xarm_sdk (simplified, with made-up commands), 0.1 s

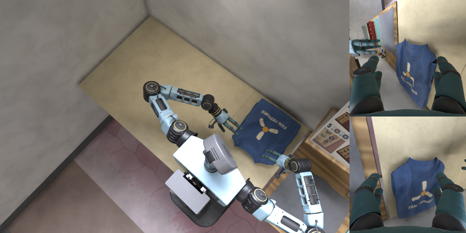R 330 -208 171, -2 38 -93, -4 92 38, 112, tips 18 -65 131, 19 65 131, -19 64 131, -19 -64 131. L 319 72 170, 3 -79 -61, -3 61 -79, 112, tips 19 66 131, 19 -66 131, -19 -66 131, -19 66 131. Base. Camera -130 -108 1700, 18 29 -94, 69 -72 -9
right.set_servo_cartesian([330.3, -207.9, 170.7, 157.7, 0.0, -177.4])
right.set_gripper_position(850)
right.move_thumb(18.2, -65.1, 131.2)
right.move_index(18.6, 64.5, 131.0)
right.move_middle(-18.6, 64.4, 131.0)
right.move_ring(-18.6, -64.5, 131.2)
left.set_servo_cartesian([318.6, 72.3, 170.2, -127.9, -0.3, -177.3])
left.set_gripper_position(850)
left.move_thumb(18.6, 66.1, 131.1)
left.move_index(18.6, -66.2, 131.0)
left.move_middle(-18.6, -66.1, 131.2)
left.move_ring(-18.6, 66.2, 131.1)
base.move(0.0, 0.0, 0.0)

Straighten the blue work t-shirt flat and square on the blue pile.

right.set_servo_cartesian([327.8, -199.6, 179.5, 159.7, 0.0, -176.9])
right.move_thumb(18.2, -66.4, 131.3)
right.move_index(18.6, 66.1, 131.0)
right.move_middle(-18.6, 66.1, 131.1)
right.move_ring(-18.6, -66.1, 131.2)
left.set_servo_cartesian([318.6, 72.1, 170.2, -127.9, -0.3, -177.3])
left.move_thumb(18.9, 65.4, 130.9)
left.move_index(18.6, -65.6, 131.2)
left.move_middle(-18.6, -65.6, 131.3)
left.move_ring(-18.6, 65.9, 130.9)
base.move(-0.1, 0.0, 0.0)
